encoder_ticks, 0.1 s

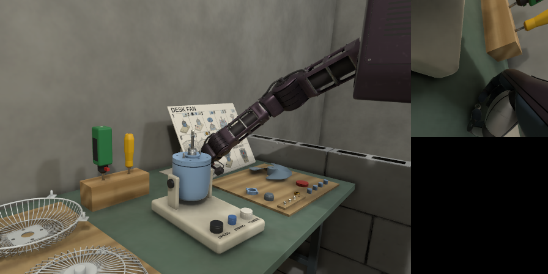R joints 63 4 -122 41 39 -15 39, 610 -13 0, 26 -24 -93, 68 74 0, 6, tips 14 26 90, 15 53 92, 5 36 62, -8 34 55, -18 33 50. Torso joints 744. Base. Camera -21 635 363, 64 -74 -20, -75 -66 4
2768,2096,663,2510,2489,1876,2496,6,14,26,90,15,53,92,5,36,62,-8,34,55,-18,33,50,744,0,0,2048

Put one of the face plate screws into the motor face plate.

2768,2093,659,2503,2494,1876,2491,6,14,26,90,15,53,91,5,37,63,-9,34,55,-18,33,50,744,0,0,2048
